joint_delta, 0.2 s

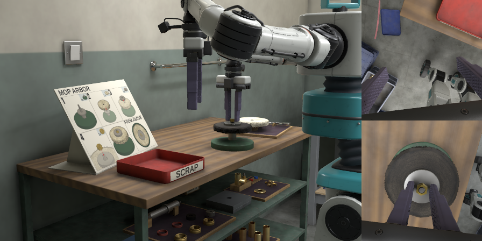R joints 78 33 -77 85 -101 96 141, 524 -175 935, 0 0 -100, -100 1 0, 29. L joints 121 84 -98 124 -74 107 -108, 320 371 1075, 0 0 -100, 50 -87 0, 128. Torso joints 393. Base. Camera -359 1329 1227, 60 -79 -17, -80 -60 -1

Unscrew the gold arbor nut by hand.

R500500500500500500501471 B500500500
